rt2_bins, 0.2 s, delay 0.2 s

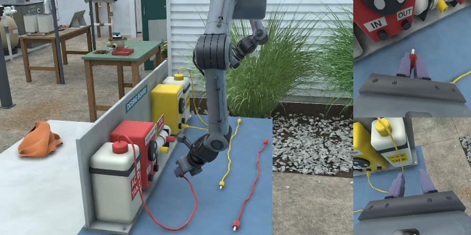R 128 -445 277, 71 -3 -70, -4 -100 0, 40. L 193 345 96, 53 -48 -70, -67 -74 0, 15. Base. Camera -60 1636 810, 19 -92 -35, -98 -19 -2

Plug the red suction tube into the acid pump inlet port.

0 128 128 128 128 128 128 146 133 133 126 127 128 156 255 128 128 128
